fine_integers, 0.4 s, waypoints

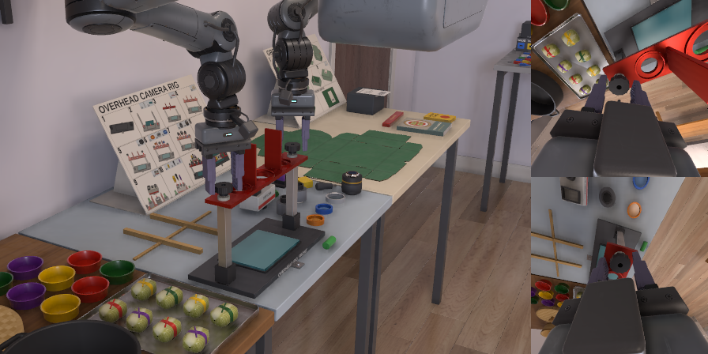R 342 -304 998, 0 -1 -100, -88 -47 0, 45. L 340 -14 1000, 0 0 -100, -59 -81 0, 45. Base. Camera -333 1011 1480, 46 -81 -35, -87 -49 0
34220,-30447,99838,26853,-16151,59,4544,33962,-1375,99969,-29883,9654,-13,4482,0,0,0

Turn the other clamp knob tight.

34214,-30454,99824,27200,-15561,61,2744,34003,-1363,99974,-30006,9262,-13,2682,4,-3,0
